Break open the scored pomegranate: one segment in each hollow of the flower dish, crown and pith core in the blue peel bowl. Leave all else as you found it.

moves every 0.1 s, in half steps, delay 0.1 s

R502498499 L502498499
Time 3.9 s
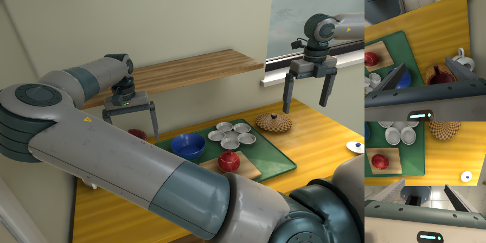C532 R597607430500600500598500519128e682547422 L450615409501600500402501481128e442539324

B500498505
B500491517
B499483533
B499475547
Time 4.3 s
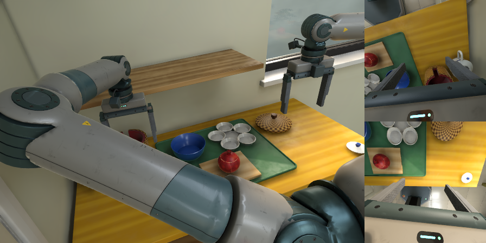C532 R595607431500600500598500522128e681547424 L448615405501600500402501478128e443539321

B499470558
B500466566
B500465570
B500465568
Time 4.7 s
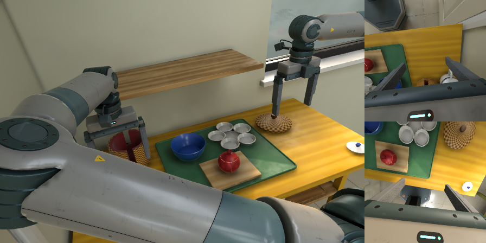C532 R585607431500600500592500539128e671547439 L445614379501600500408501461128e453539298

B499469562
B499474552
B500481539
B500488523
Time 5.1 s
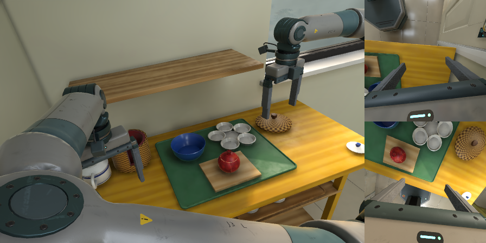C532 R575607429500600500584500555128e657547453 L447615354501600500416501445128e469539274

hold
hold
hold
hold
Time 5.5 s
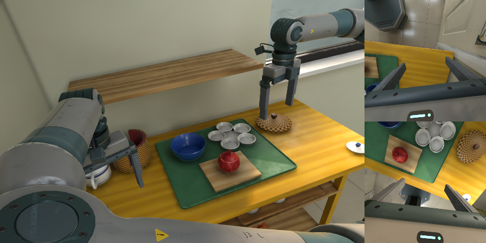C532 R573607429500600500582500557128e654547456 L447615350501600500418501443128e473539269

hold
hold
hold
hold
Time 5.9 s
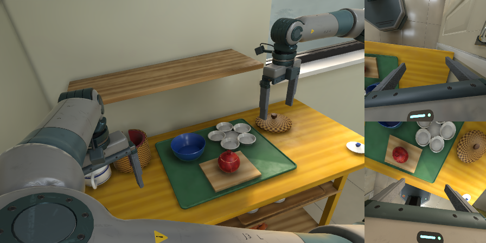C532 R573607429500600500582500557128e654547456 L447615350501600500418501443128e473539269

hold
R502496499 L502494499
R504484499e498488501 L504482499e499484506
R504466499e498470501 L504464499e499466506
R504450499e498454501 L504448499e499450506
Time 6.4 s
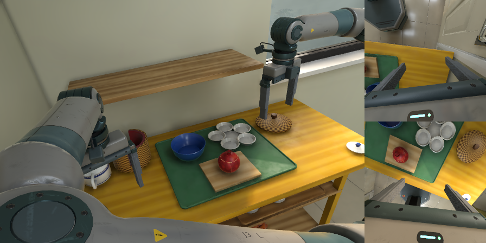C532 R573607429500600500582500557128e654547456 L447614350501600500418501443128e474538269

R504444499e498448501 L504444499e498446508
R502446499e498450501 L502446499e498448508
R502458500e498462501 L502458500e498458508
Re496480501
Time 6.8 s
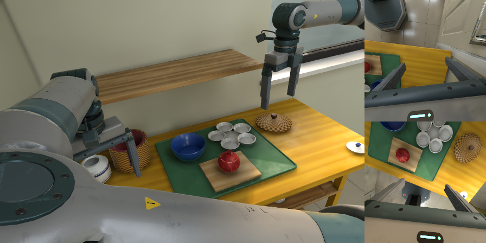C532 R573596429500600500582500557128e654538456 L447604350501600500418501443128e474529269

hold
hold
hold
hold
hold
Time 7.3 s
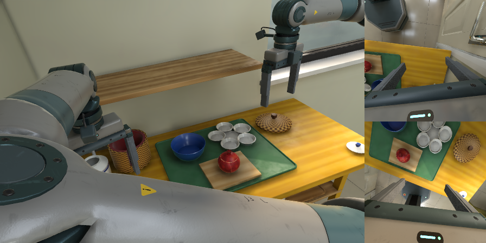C532 R573595429500600500582500557128e654535456 L447602350501600500418501443128e473526269

L503498497500498500500
L500498492502496500500
L496500484502492499500
L492502475504486499500
L488504466505480497500
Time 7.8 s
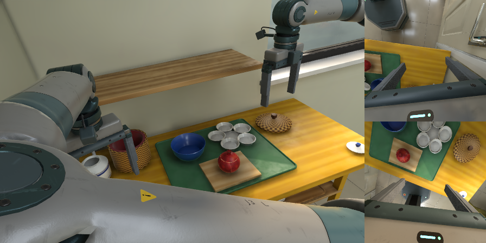C532 R573595429500600500582500557128e654535456 L446602349501600501419501441128e473527268

L486506459507476496500
L485512455510472494500
L486518451510468492500e502538445
L486524449511464490500e502544443
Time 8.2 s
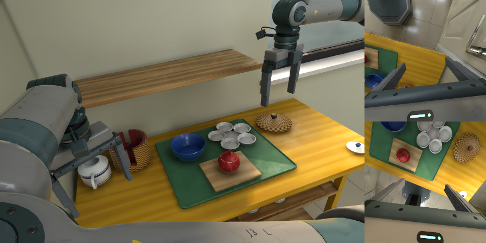C532 R573595429500600500582500557128e654535456 L443604343503600506428506431128e473532260

L488530450511462488500e503552441
L494538451512460486500e501566438
L499548456512458485500e501576440
L505556464513458481500e500586444
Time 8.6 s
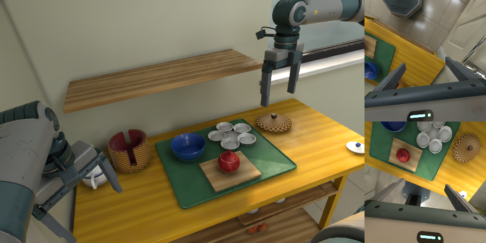C532 R573595429500600500582500557128e654535456 L440610334508599514447516417128e474542248

L510564476514458477500e500596451
L519570488515458475500e500604459
L528574505515460473500e500612469
L538574522514464470500
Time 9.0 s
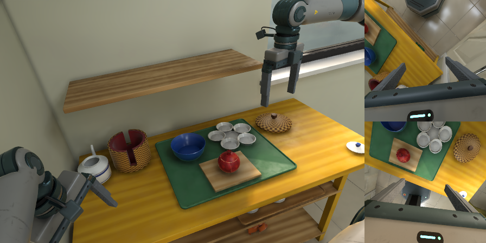C532 R573595429500600500582500557128e654535456 L441621329516595526473530408128e474560238

Re496502501 L546576538514466469500e497618497
L555574553513470466500e495622511
L565570570511474464500
L571558586511478466500
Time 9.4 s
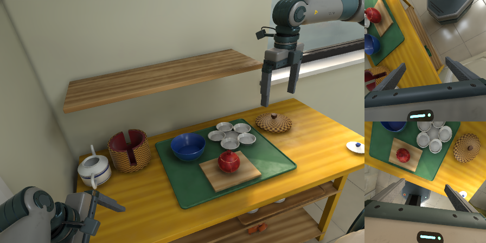C532 R573595429500600500582500557128e654535456 L448635335527588539501540408128e473581236

L580550601509482465500
L585538612508486467500e492616572
L591528620506490467500e491604584
L595516623505494470500e491590593
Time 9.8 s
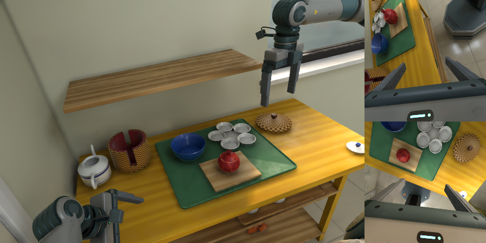C532 R573595429500600500582500557128e654535456 L459644349539580546519542411128e472603245

L597506622505496472500e493582599
L600494618504500476500e495570602
L600486612502502478500e496560604
L599480606501504480500e498548605
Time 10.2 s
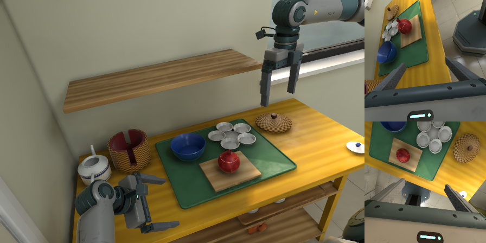C532 R573595429500600500582500557128e654535456 L476648371551570550530540413128e471618262

L595476596500504484500e499538603
L591474587500504485500e501528595
L584472575499506487500e502522591
L576472565499506489500e502514581
